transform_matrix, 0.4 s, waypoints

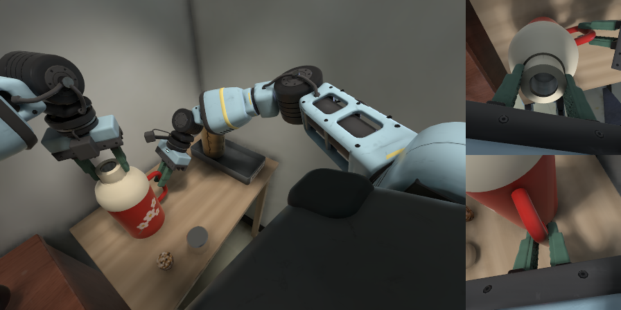R 596 -129 107, 0 65 -76, 100 0 0, 14. L 570 -37 251, 0 0 -100, -31 -95 0, 51. Base. Camera 177 -56 567, 53 -49 -70, -68 -73 0
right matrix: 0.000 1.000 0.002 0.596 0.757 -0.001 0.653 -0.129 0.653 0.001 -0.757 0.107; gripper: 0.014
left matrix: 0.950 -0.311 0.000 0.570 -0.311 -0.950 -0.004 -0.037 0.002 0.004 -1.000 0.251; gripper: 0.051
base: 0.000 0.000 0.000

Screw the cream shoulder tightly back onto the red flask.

right matrix: -0.004 1.000 0.008 0.596 0.759 -0.002 0.652 -0.130 0.652 0.008 -0.759 0.107; gripper: 0.000
left matrix: 0.942 -0.336 0.000 0.569 -0.336 -0.942 -0.004 -0.037 0.001 0.004 -1.000 0.250; gripper: 0.066
